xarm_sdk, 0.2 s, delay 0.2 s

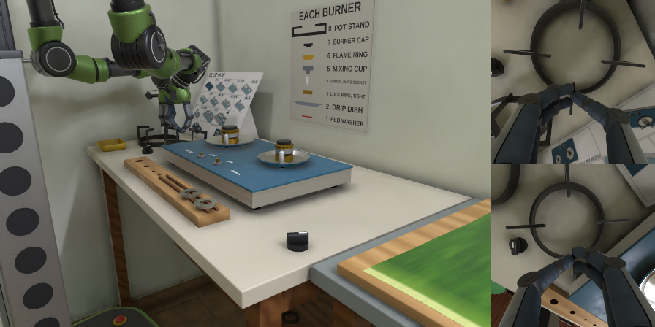R 427 80 911, 0 -1 -100, 60 -80 1, 0, tips 0 -7 143, 12 8 146, -12 7 145. L 500 269 894, 0 0 -100, 83 55 0, 0, tips 0 6 142, 12 -8 145, -12 -8 145. Base. Camera -264 -991 1131, 65 71 -27, 73 -69 -3
right.set_servo_cartesian([426.9, 80.2, 910.7, 179.6, 0.2, 36.6])
right.set_gripper_position(0)
right.move_thumb(0.0, -6.9, 143.4)
right.move_index(11.5, 7.7, 146.3)
right.move_middle(-11.5, 6.7, 145.4)
left.set_servo_cartesian([500.3, 268.7, 894.0, 179.8, -0.1, 123.6])
left.set_gripper_position(0)
left.move_thumb(0.0, 6.2, 141.6)
left.move_index(11.5, -8.0, 144.7)
left.move_middle(-11.5, -8.2, 144.6)
base.move(0.0, 0.0, 0.0)

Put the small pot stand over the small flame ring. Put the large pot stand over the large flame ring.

right.set_servo_cartesian([423.8, 35.7, 996.7, 179.7, 0.3, 33.6])
right.move_thumb(0.0, 23.2, 122.4)
right.move_index(11.5, -21.1, 128.4)
right.move_middle(-11.5, -20.6, 129.1)
left.set_servo_cartesian([499.8, 267.8, 904.2, 179.9, -0.1, 123.6])
left.move_thumb(0.0, -10.4, 132.5)
left.move_index(11.5, 8.5, 136.7)
left.move_middle(-11.5, 7.3, 136.6)
base.move(0.0, 0.1, 0.0)
